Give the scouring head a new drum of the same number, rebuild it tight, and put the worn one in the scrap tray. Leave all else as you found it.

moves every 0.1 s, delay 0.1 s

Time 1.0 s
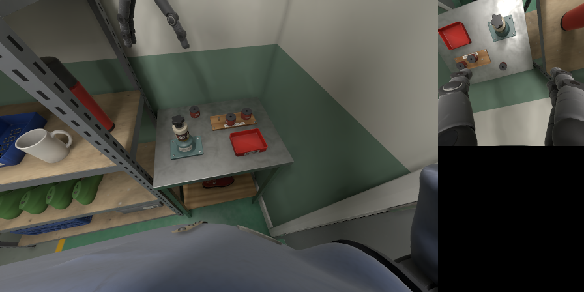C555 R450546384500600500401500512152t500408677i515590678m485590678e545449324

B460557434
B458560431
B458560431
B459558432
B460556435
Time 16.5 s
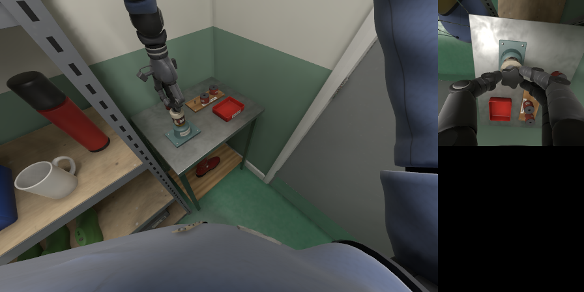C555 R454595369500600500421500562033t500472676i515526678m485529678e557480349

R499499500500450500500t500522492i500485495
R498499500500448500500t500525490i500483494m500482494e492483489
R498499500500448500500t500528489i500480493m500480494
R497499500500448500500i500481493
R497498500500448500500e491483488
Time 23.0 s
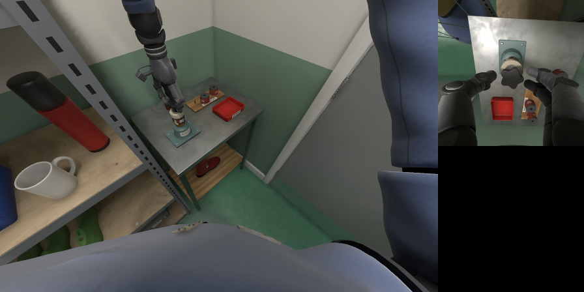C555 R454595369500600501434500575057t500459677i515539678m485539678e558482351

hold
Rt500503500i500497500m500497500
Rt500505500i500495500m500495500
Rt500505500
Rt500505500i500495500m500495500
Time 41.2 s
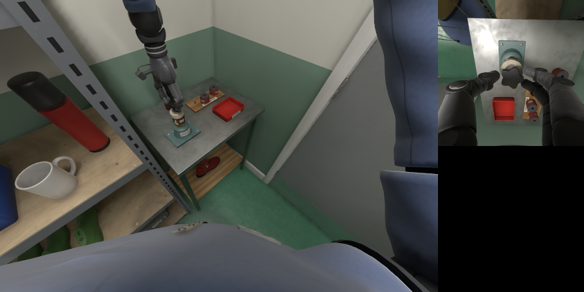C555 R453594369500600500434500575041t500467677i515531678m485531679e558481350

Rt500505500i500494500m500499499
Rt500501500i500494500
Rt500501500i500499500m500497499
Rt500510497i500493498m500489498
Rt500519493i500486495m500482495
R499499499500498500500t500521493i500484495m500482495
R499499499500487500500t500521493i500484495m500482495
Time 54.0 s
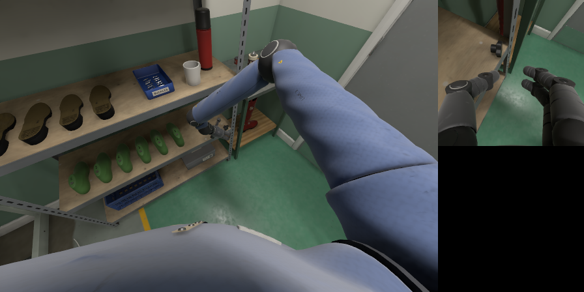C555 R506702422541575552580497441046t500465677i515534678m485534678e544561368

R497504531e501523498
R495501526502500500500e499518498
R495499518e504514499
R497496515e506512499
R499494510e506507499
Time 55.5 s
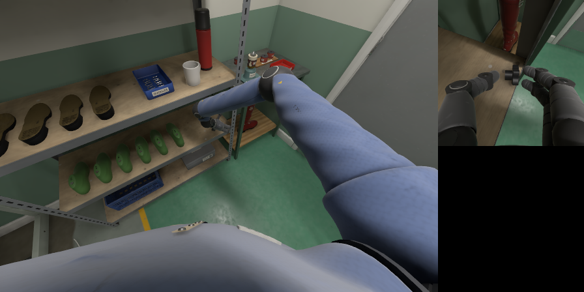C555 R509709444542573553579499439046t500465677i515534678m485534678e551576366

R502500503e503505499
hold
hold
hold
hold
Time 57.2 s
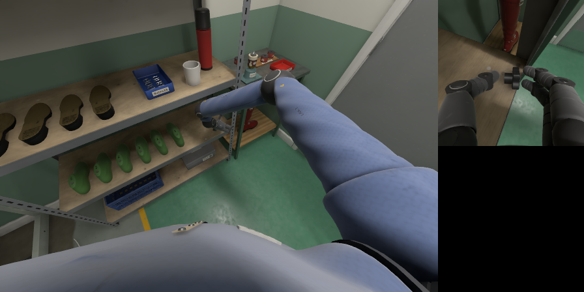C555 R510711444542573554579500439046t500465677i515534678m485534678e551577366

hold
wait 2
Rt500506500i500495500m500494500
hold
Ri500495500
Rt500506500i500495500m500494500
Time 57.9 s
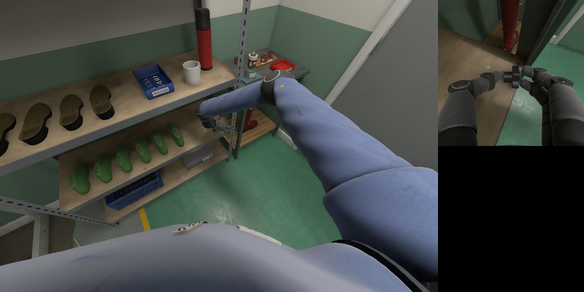C555 R510711444542573554579500439036t500471677i515529678m485529678e551577366

Rt500506500i500495500m500494500
Ri500495500
Rt500506500i500495500m500494500
Rt500502500i500499500m500498500
Rt500507497i500496498m500495498
Rt500512495i500492497m500491496
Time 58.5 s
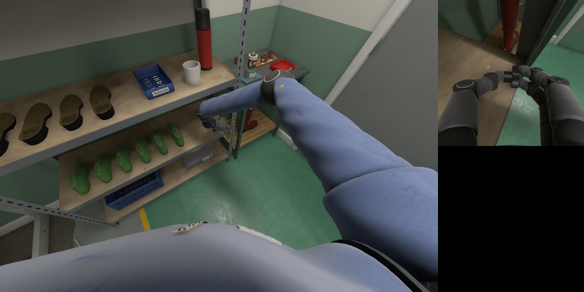C555 R510711444542573554579500439027t500475678i515525679m485524679e551577366

Rt500516493i500489496m500488495
Rt500514495m500488496
Ri500488496
Rt500509498i500491498m500492498
hold
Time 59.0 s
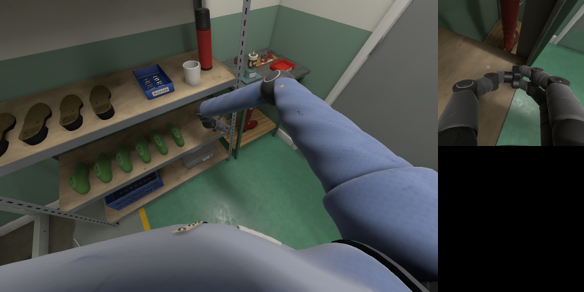C555 R510711444542573554579500439024t500478676i515525678m485523678e551577366

Rt500509497
hold
R498495497
R495490493
R492485490
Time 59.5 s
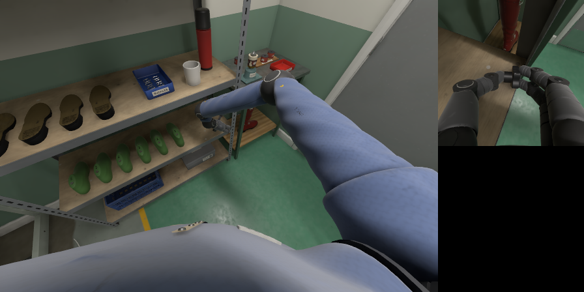C555 R510710443542573554579500439025t500477676i515525678m485523678e552576366

R492484490
R493484486
R495486479
R492481472t500511496i500490497m500491497
R500495497t500512496m500490497
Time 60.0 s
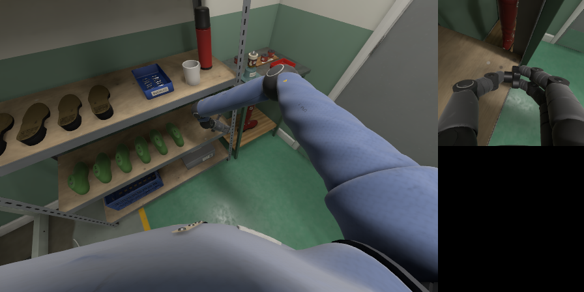C555 R508705436542574553579499439024t500477676i515525678m485523678e552573365

hold
hold
R498496500
R498496500500500500500
R500499499
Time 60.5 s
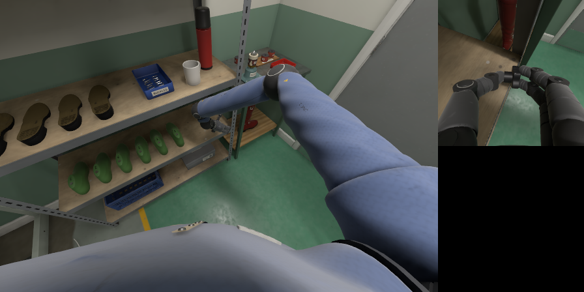C555 R509705436542573553579499439024t500477676i515525678m485523678e553573365

R500503499
R500506499
R500509499
hold
hold
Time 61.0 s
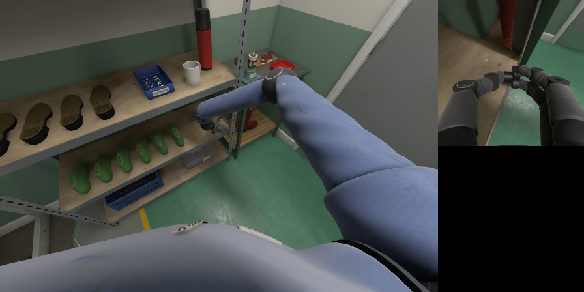C555 R509708437542573553579499439024t500477676i515525678m485523678e552576366

R500498500
hold
R500498498t500509497i500491497m500492498
R505499490
R511499481
R516498474
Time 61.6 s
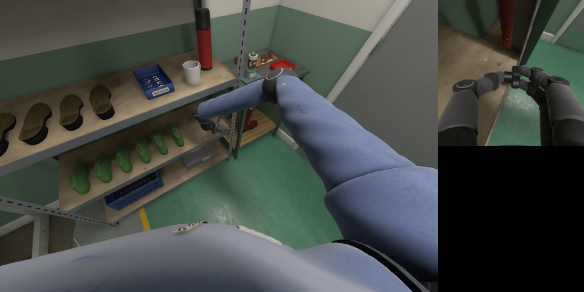C555 R510708434542573553579499439024t500477676i515525678m485523678e555575366

R516498473t500510497i500490497m500491497
R516498473
R513498474499501501500t500511496i500489496m500490497
R510496470498502503500t500513495i500488496m500489496
R506492465497503505500t500514495e513486501
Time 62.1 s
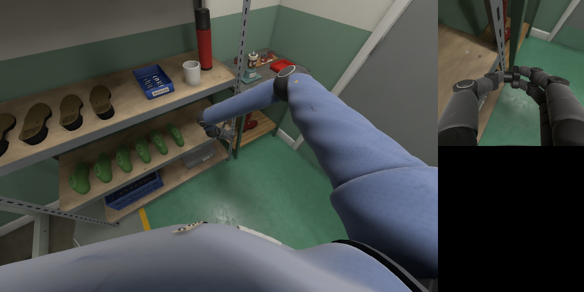C555 R518708421541574553579500438024t500477676i515524678m485523678e566573367

R499485458496504506500e505470504
R494478455495505507500e499459505
R490473453494505508500e500459503
R488470456494505508500e498455503
R485467458493506508500e501461501
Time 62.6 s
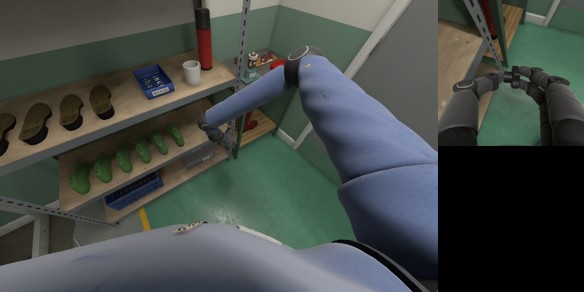C555 R517699398534583545574506433024t500477676i515524678m485523678e567553369

R483464460493506508500e501457499
R484463462493506508500e499457498
R483461463493506507500e505462497
R482459465493506507500e513470496
R483460467493506508500e518476495
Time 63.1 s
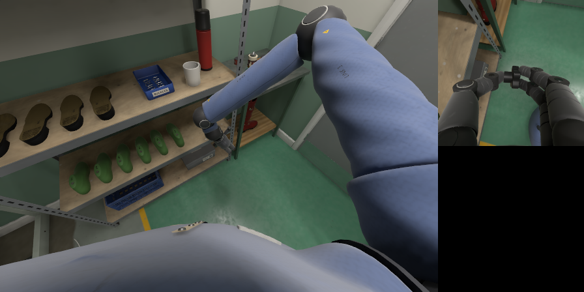C555 R509681378526591533566508426024t500477676i515524678m485523678e569534368

R483457469493506508500e519473494
R484455471493506507500
R484453472493506507500
R485452473493506507500
R487452475493506507500
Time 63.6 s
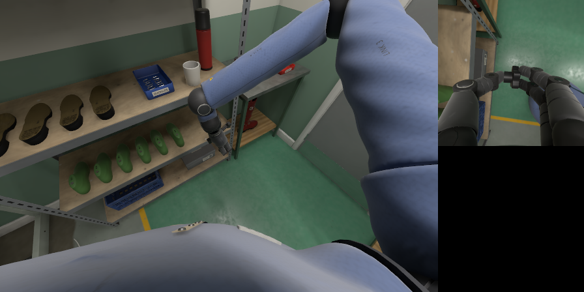C555 R501659362516597521557508418024t500477676i515524678m485523678e578519364

R488451478493506507500e524472488
R489448479492506506500e525472487
R490448480492506506500e526474486
R492448483492506506500
R494452487493505506500
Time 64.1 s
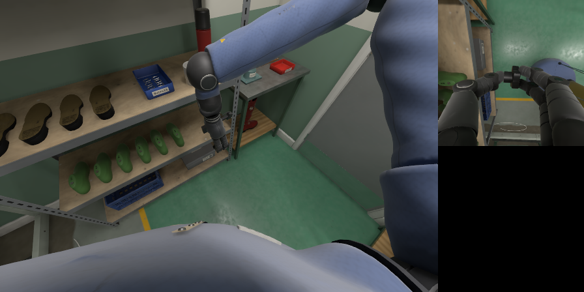C555 R496633350506600508547504412024t500477676i515524678m485523678e590505357

R496462491494504504500e520475485
R497473494496503503500e510469484
R496484497e505478489
R497493498498500501500e504494496
hold
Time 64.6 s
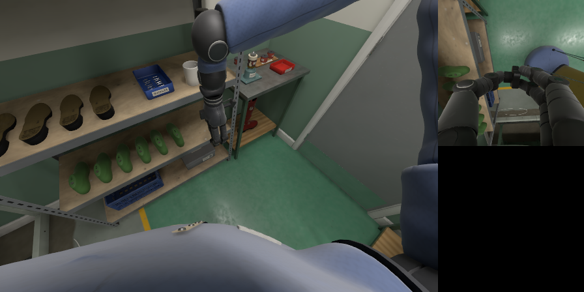C555 R495619347500600501542501409024t500477676i515524678m485523678e595494352

hold
Rt500509497i500491497m500493498
hold
R498499499
R498500499
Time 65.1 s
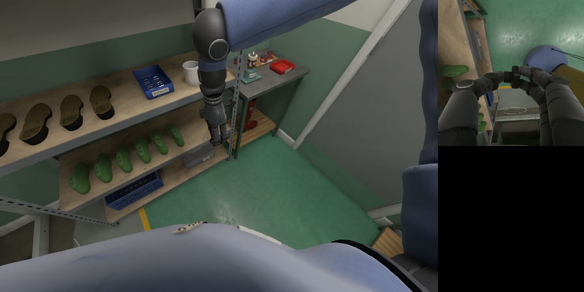C555 R495619347500600500543500410024t500477676i515524678m485523678e595494352

hold
hold
hold
Re499494497
Re494481492
Re491471488
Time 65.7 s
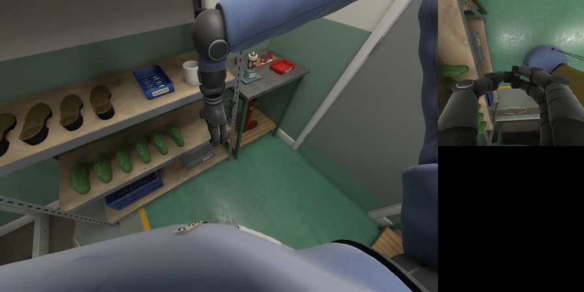C555 R495619347500600500543500410024t500477676i515524678m485523678e594490350

Rt500510497i500490497m500492498e489470487
Rt500511496i500489496m500491497e489471486
Rt500510497i500490497m500492498e488471486
Rt500511496i500489496m500491497e486471485
Rt500513496i500488496m500490497e485473485
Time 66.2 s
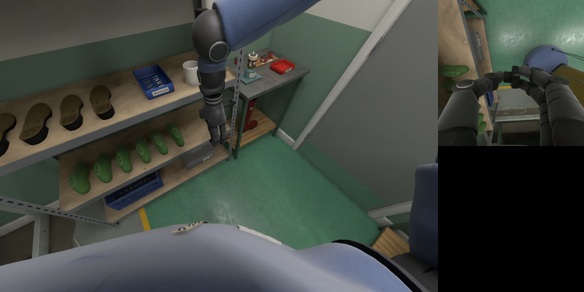C555 R495619347500600500543500410024t500477676i515524678m485523678e586474343

Rt500511496i500489496m500491497e484474485
Rt500513496i500488496m500490497e483475485
Rt500511496i500489496m500491497e482475484
Rt500509497i500491497m500493498e487483488
R500498500
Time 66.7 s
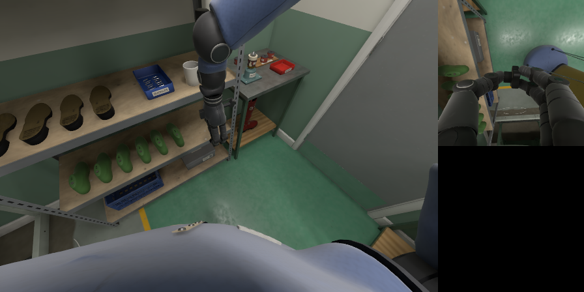C555 R495619347500600500543500410024t500477676i515524678m485523678e577461335

hold
hold
hold
hold
hold
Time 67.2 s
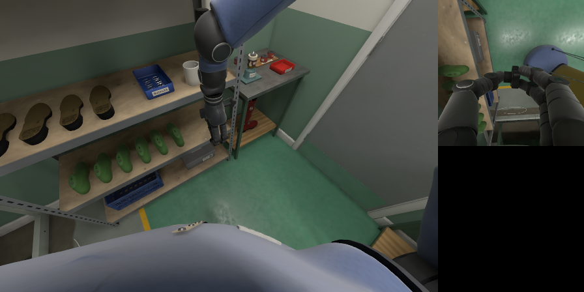C555 R495619347500600500543500410024t500477676i515524678m485523678e577461334

B504497500
R499499499 B510492501
B516487502
B523482503
B529477503
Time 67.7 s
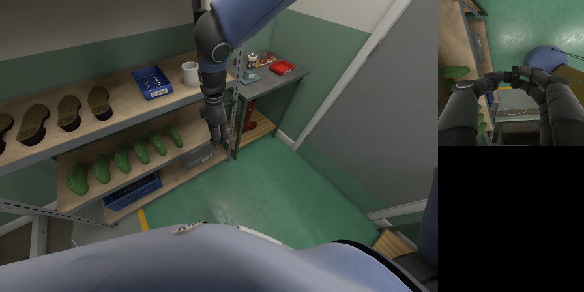C555 R495619347500600500543500410024t500477676i515524678m485523678e579461337

B535472504
B540468505
B545465505
B549462505
B552459506
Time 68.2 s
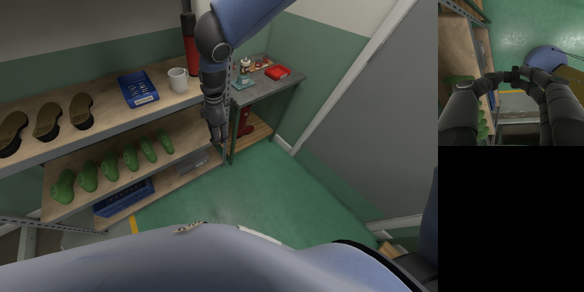C555 R495619347500600500543500410024t500477676i515524678m485523678e580461338

B554457506
B557455506
B557455506
B558454506
B556456506
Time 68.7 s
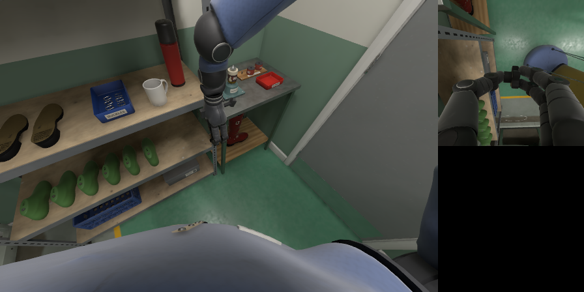C555 R495619347500600500543500410024t500477676i515524678m485523678e580461337

B555457506
B553459506
B549461506
B546464505
B541468504
